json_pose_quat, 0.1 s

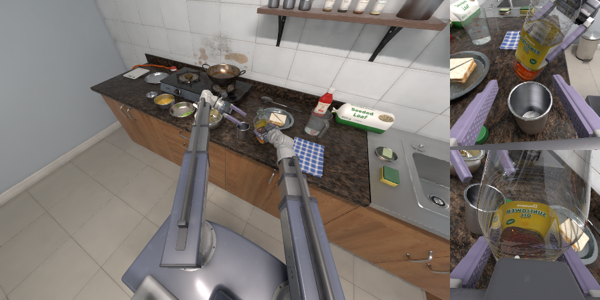R 680 171 999, 69 57 -45, 72 -60 35, 74. L 688 298 1010, 16 -90 -40, -98 -18 0, 80. Camera 28 39 1564, 56 32 -77, 49 -87 0
{"right": {"position": [0.680, 0.171, 0.999], "rotation": [0.074, -0.728, -0.440, -0.520], "gripper": 0.074}, "left": {"position": [0.688, 0.298, 1.010], "rotation": [0.351, 0.642, -0.537, 0.420], "gripper": 0.080}}

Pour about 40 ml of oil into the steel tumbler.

{"right": {"position": [0.679, 0.168, 1.007], "rotation": [-0.003, -0.708, -0.456, -0.539], "gripper": 0.071}}
